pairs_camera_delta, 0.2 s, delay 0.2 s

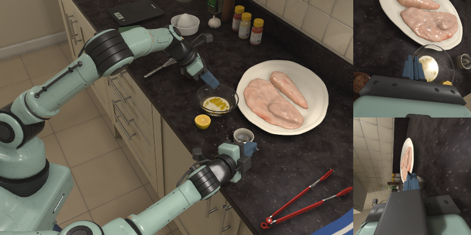R 205 82 978, 64 -31 70, 11 94 32, 1. L 124 -116 1183, 67 56 49, 11 58 -81, 5. Camera 1722, 0 -71 -70

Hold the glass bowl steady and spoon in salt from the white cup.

R: position x=+1 y=+0 z=-11 rotation rx=+11.9 ry=-1.5 rz=+1.4 grip=-1 | L: position x=+0 y=+0 z=+0 rotation rx=+0.0 ry=-0.1 rz=+0.1 grip=-5
